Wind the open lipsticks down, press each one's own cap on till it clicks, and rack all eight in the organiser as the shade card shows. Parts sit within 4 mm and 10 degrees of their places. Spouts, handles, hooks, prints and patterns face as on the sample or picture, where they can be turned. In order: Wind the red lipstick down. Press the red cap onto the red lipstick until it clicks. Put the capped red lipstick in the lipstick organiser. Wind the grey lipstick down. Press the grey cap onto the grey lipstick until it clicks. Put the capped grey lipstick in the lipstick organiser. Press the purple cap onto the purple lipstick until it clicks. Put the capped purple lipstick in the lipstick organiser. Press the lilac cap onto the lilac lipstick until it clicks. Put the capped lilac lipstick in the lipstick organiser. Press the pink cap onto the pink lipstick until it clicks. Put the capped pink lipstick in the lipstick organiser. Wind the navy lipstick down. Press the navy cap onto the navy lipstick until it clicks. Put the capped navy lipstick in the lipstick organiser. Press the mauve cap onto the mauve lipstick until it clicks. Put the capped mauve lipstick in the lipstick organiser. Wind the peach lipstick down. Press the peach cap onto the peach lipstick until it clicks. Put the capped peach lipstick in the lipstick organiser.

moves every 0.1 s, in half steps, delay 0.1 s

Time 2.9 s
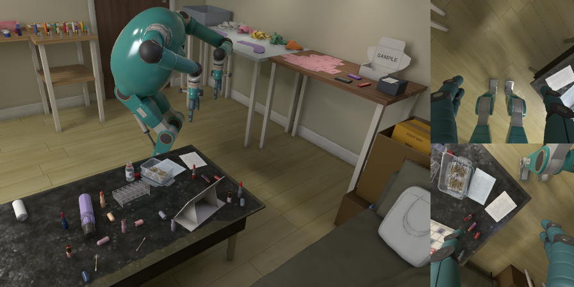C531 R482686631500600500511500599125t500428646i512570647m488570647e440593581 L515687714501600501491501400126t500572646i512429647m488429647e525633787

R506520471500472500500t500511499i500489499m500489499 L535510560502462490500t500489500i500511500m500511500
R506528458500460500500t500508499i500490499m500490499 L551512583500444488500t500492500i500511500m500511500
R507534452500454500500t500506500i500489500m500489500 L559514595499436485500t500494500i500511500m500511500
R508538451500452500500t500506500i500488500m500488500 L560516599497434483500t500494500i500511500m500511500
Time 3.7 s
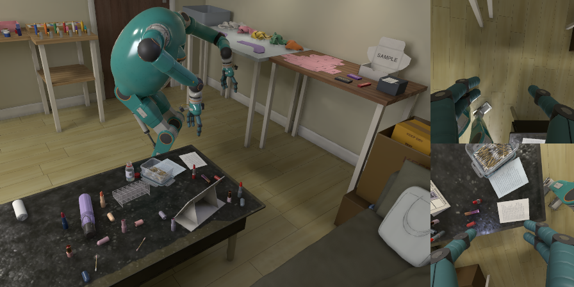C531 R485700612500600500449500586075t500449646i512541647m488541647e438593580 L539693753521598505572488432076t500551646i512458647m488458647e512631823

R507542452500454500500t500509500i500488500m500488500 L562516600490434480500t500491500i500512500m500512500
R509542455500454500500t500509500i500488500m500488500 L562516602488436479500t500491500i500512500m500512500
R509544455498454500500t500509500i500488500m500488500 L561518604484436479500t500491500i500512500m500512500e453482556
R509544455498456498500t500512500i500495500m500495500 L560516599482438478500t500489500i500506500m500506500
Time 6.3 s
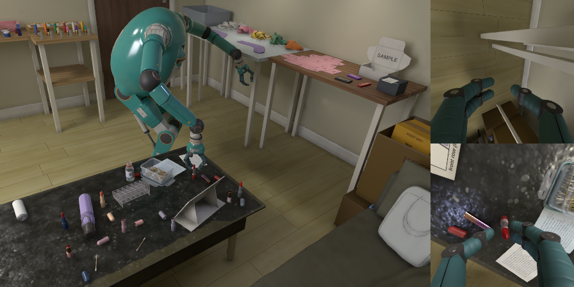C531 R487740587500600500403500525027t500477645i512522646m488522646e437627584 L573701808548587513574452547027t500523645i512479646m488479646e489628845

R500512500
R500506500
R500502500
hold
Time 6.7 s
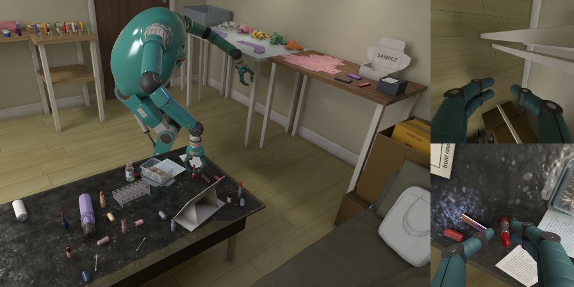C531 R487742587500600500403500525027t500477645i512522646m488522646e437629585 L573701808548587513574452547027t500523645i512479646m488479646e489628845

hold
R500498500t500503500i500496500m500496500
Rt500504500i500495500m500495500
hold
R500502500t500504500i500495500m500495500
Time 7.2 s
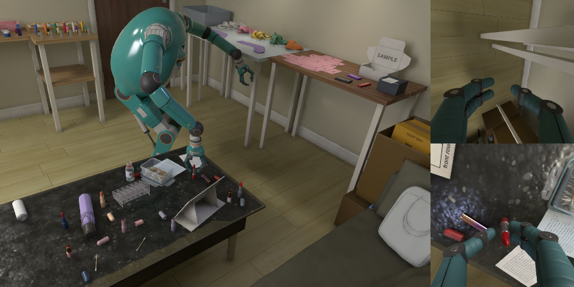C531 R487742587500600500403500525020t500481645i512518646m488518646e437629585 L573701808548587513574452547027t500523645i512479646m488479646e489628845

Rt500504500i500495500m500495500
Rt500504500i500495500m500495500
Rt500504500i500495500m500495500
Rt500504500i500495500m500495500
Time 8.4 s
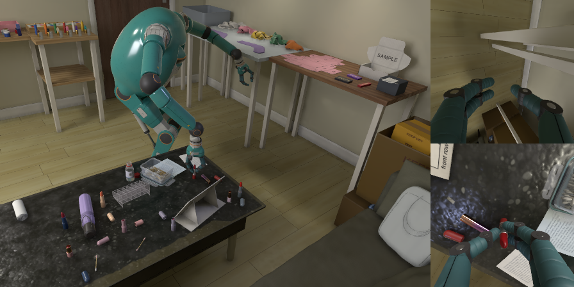C531 R487743587501600500407501536004t500489644i512509646m488509646e437630585 L573701808548587513574452547027t500523645i512479646m488479646e489627845

R496504499502598502500m500496498
R496504499500612502500
R496504499500616502500
R496504501502618502500
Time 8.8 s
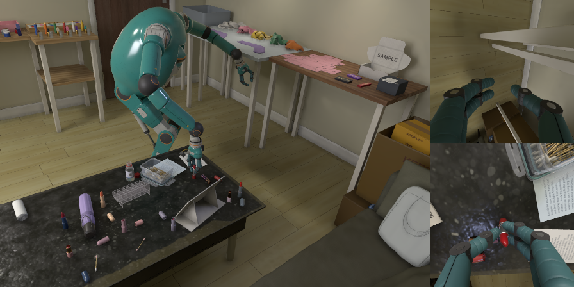C531 R487743586500600500461500592003t500488644i512509646m488509646e434632586 L573701808548587513574452547027t500523645i512479646m488479646e489628845

R496504501502620500500
R496504501502618502500
R497504504502618502500
R497504504500618502500
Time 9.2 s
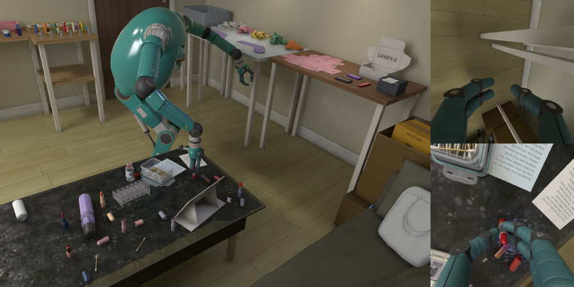C531 R486743586500600500547500588003t500488644i512508646m488509646e431636587 L573701808548587513574452547027t500523645i512479646m488479646e489628845

R497504504500616502500
R497504504502618502500
R497504506502620502500
R497504504502618502500
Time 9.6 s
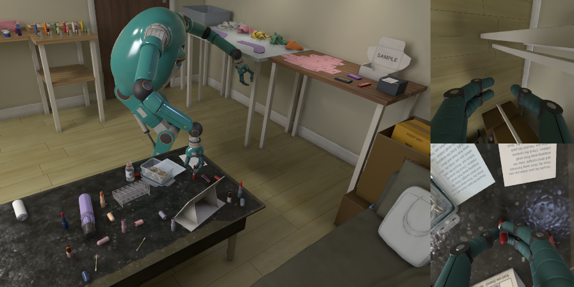C531 R486743587500600500598500519003t500488645i512508646m488509646e427640590 L573701808548587513574452547027t500523645i512479646m488479646e489628845

R499504504502618502500
R499504504500618502500
R501504504500618502500
R501506504502618502500
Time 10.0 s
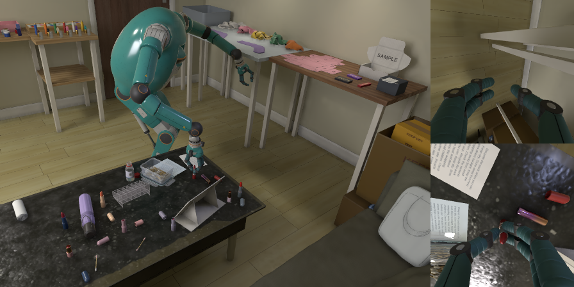C531 R486743587500600500577500436003t500488645i512508646m488509646e423647594 L573701808548587513574452547027t500523645i512479646m488479646e489627845

R500506502502618502500
R500504502502616502500
R502504502502608502500
R502506502502592502500
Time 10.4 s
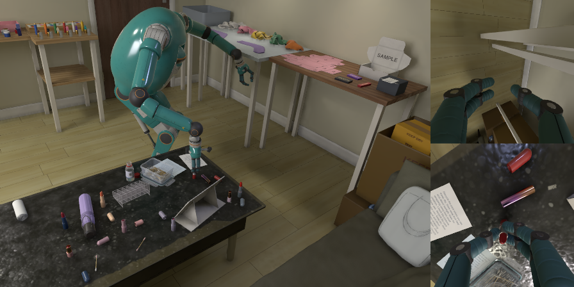C531 R487743588500600500502500400003t500488645i512508646m488509646e421654600 L573701808548587513574452547027t500523645i512479646m488479646e489628845

R500506502500554502500
hold
R498504500500504500500
hold
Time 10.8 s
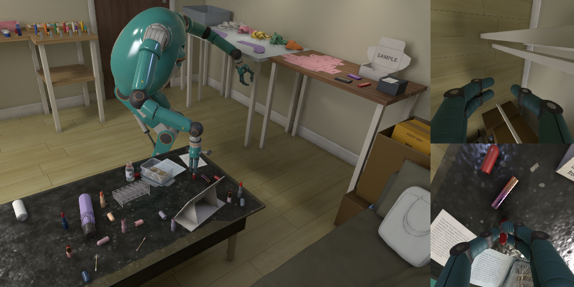C531 R487743587500600500478500402003t500488645i512508646m488509646e420656602 L573701808548587513574452547027t500523645i512479646m488479646e489628845

hold
R500498502500486500500
R498494502500468500500
R498494500500434500500
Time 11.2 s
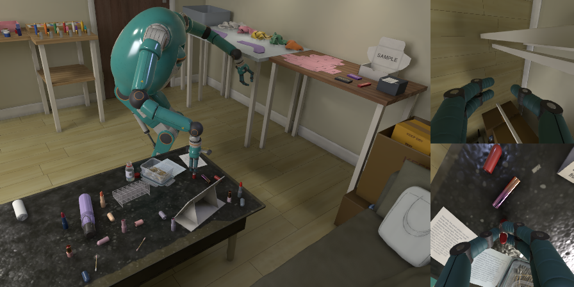C531 R486743588500600500490500401004t500488645i512508646m488509646e420655601 L573701808548587513574452547027t500523645i512479646m488479646e489628845

R498498500498402498500
R498498500498386498500
R496498499500384498500
R498498498500384498500
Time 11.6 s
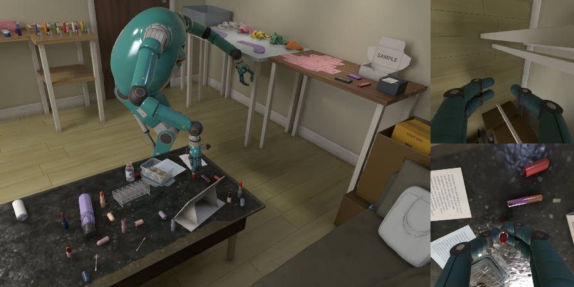C531 R486742588500600500565500424004t500488645i512508646m488509646e422648595 L573701808548587513574452547027t500523645i512479646m488479646e489627845

R498500498498384498500
R500500498500384498500
R499500496500382498500
R499498496498384498500
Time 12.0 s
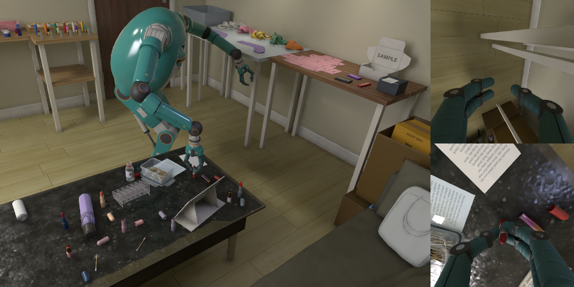C531 R486742587500600500600500502004t500488645i512508646m488509646e425641591 L573701808548587513574452547027t500523645i512479646m488479646e489627845

R500498498498382498500
R502500498500382498500
R503500496500384498500
R503498496498384498500
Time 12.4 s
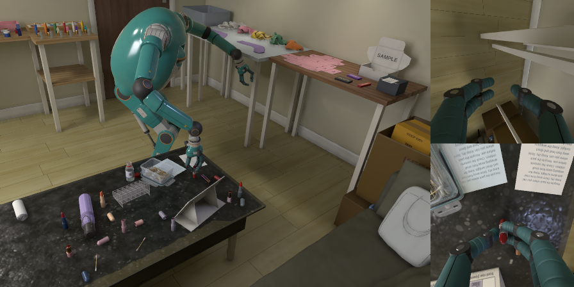C531 R486742587501600500561499579004t500488645i512508646m488509646e429636588 L573701808548587513574452547027t500523645i512479646m488479646e489628845

R500498498498384500500
R502500500500384500500
R502500498500382498500
R504500501498382498500
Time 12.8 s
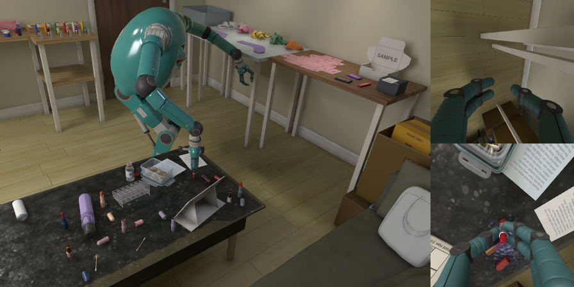C531 R486742586500600500476500597004t500488645i512508646m488509646e433632586 L573701808548587513574452547027t500523645i512479646m488479646e489628845

R504498501498384498500
R502498500500384498500
R502500500500390500500
R502506500498420500500
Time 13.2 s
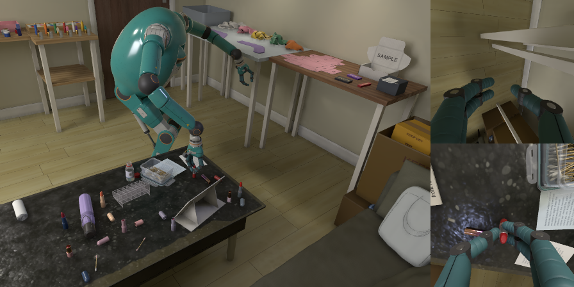C531 R487742586500600500411500545004t500488645i512508646m488509646e436629585 L573701808548587513574452547027t500523645i512479646m488479646e489628845

R500510502500460500500
R500508502500518500500
R498504500500568500500
R496502497500596500500
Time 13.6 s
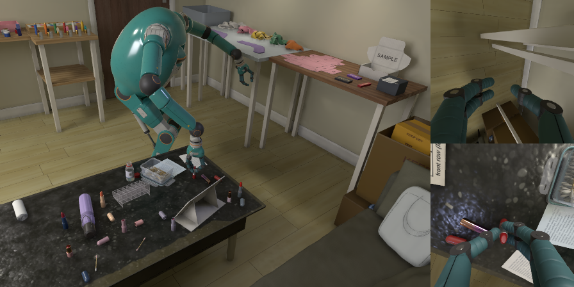C531 R487743587500600500414500552003t500488645i512508646m488509646e436631585 L573701808548587513574452547027t500523645i512479646m488479646e489628845

R498502498502610502500
R498502500502616502500
R498502502500616502500
R496502501500618502500
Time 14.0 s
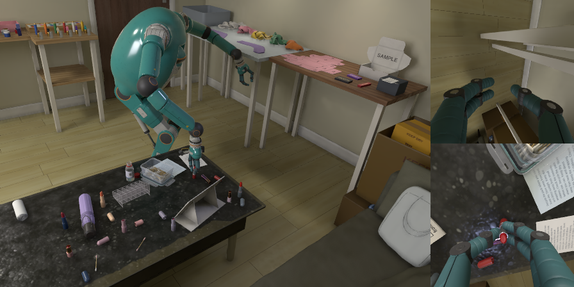C531 R486743586500600500482500598003t500488645i512508646m488509646e433634586 L573701808548587513574452547027t500523645i512479646m488479646e489628845

R496502501502618500500
R498504502502618500500
R500504502502618502500
R498504502502618502500
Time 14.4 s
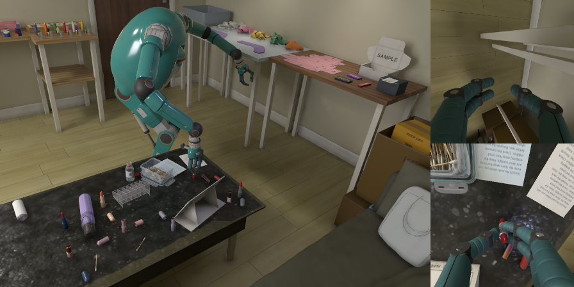C531 R486743587500600500566500575003t500488645i512508646m488509646e429638588 L573701808548587513574452547027t500523645i512479646m488479646e489627845

R497504504500616502500
R497504504500616502500
R499504504502616502500
R499504504502618502500
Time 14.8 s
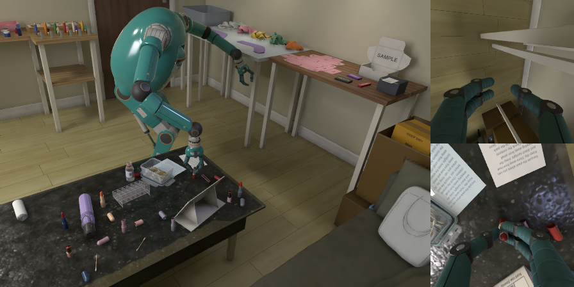C531 R486743587500600500600500497003t500488645i512508646m488509646e425643592 L573701808548587513574452547027t500523645i512479646m488479646e489627845

R502504502502618502500
R502504502502616502500
R502504502500616502500
R502506502500616502500
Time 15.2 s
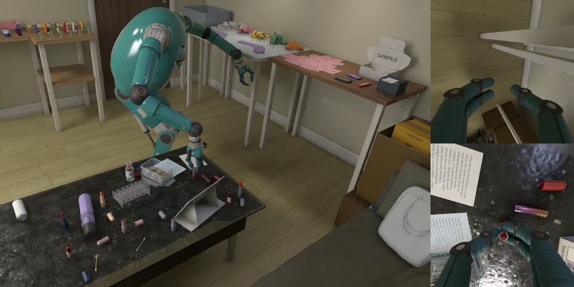C531 R486743588500600500560500420003t500488645i512508646m488509646e422650597 L573701808548587513574452547027t500523645i512479646m488479646e489628845

R502506500502614502500
R502506500502606502500
R502506500502590502500
R502506500500554502500
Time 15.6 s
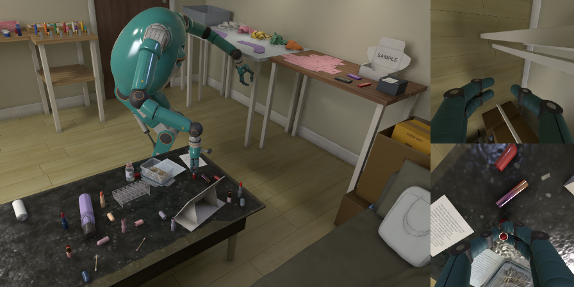C531 R486743587500600500486500401003t500488645i512508646m488509645e420657603 L573701808548587513574452547027t500523645i512479646m488479646e489627845

hold
hold
hold
R500500502500486500500
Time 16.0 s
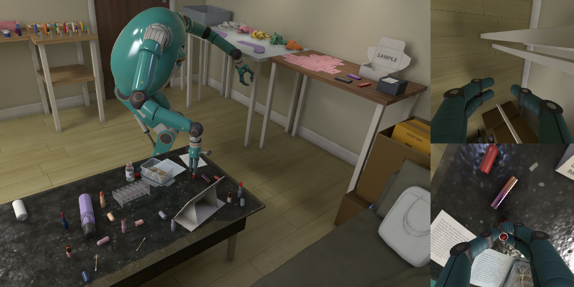C531 R487743587500600500478500402003t500488645i512508646m488509645e420658604 L573701808548587513574452547027t500523645i512479646m488479646e489628845

R500494502500468498500
R498494500500432498500
R498496500500400498500e509462465
R498498500498384498500
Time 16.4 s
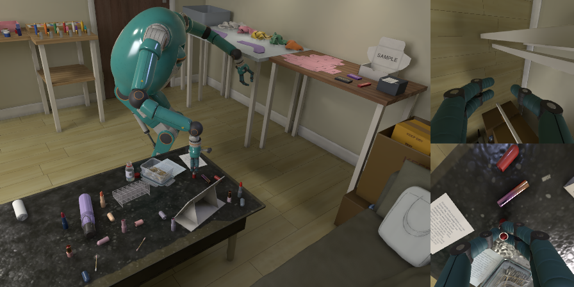C531 R486743588500600500526500403003t500488645i512508646m488509646e421652599 L573701808548587513574452547027t500523645i512479646m488479646e489628845

R498500498498384498500
R498500498500384498500
R498498498500382498500
R498498498498382498500
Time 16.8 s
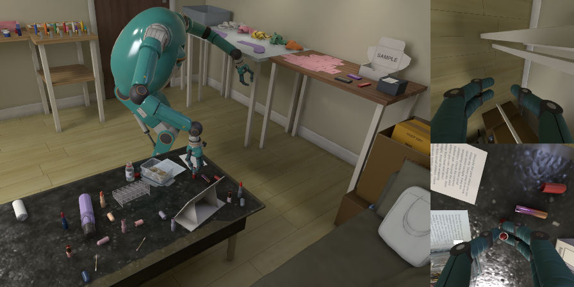C531 R486742587500600500591500459003t500488645i512508646m488509646e423645593 L573701808548587513574452547027t500523645i512479646m488479646e489628845

R498498498498384498500
R500498498500384498500
R501498496500384498500
R501500496498382498500
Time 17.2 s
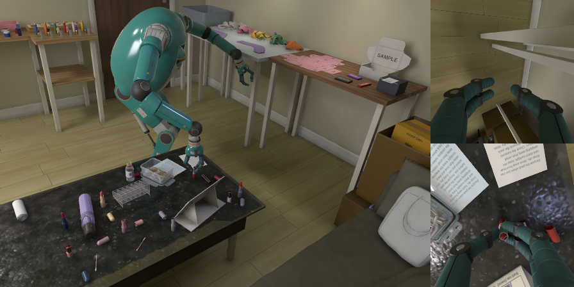C531 R486742587500600500589500545003t500488645i512508646m488509646e427639589 L573701808548587513574452547027t500523645i512479646m488479646e489627845

R500500498498384498500
R502498498500384500500
R502498498500382500500
R504498499498384498500
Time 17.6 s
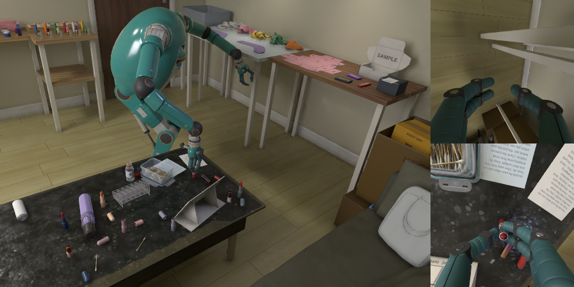C531 R486742586500600500521500598003t500488645i512508646m488509646e431634587 L573701808548587513574452547027t500523645i512479646m488479646e489628845

R502500498498382498500
R504500501500384498500
R502498500500384498500
R502498500498382498500
